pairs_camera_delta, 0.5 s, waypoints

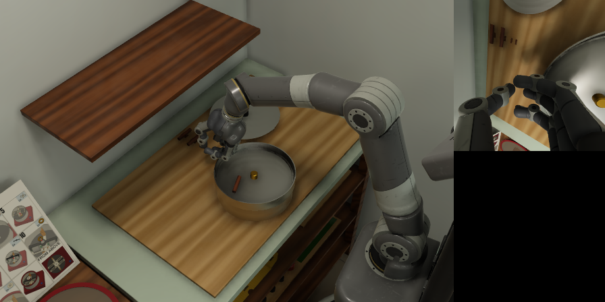R -34 -4 1642, -27 55 79, 85 51 -7, 15, tips 0 -41 176, 30 -17 152, 0 -2 169, -30 -17 151. Base. Camera 1321, -4 -69 -73

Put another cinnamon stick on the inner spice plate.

position x=-64 y=-25 z=+146 rotation rx=+0.5 ry=+8.2 rz=+8.6 grip=-1 thumb thumb_x=+0 thumb_y=-1 thumb_z=+0 index index_x=+0 index_y=+0 index_z=+0 middle middle_x=+0 middle_y=+0 middle_z=+0 ring ring_x=+0 ring_y=+0 ring_z=+0 | base forward=+0 left=+0 turn_left=+0.0
